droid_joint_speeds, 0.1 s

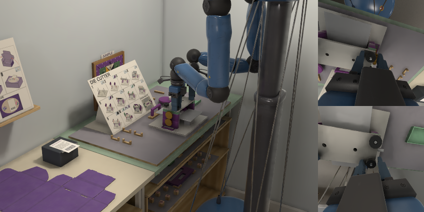R joints -29 -13 115 0 -103 10, 320 -82 143, 0 0 -100, 33 -94 0, 38. L joints -28 -13 116 0 -102 -148, 320 88 142, 0 0 -100, -7 100 0, 38. Torso joints 831. Base. Camera -625 1845 1001, 47 -79 -39, -86 -52 1

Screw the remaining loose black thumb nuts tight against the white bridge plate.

[0.00, 0.02, 0.19, 0.00, -0.22, -1.49, 0.52, 0.00, 0.03, 0.19, 0.00, -0.22, 1.92, 0.53, 0.001, 0.000, 0.000, 0.00]
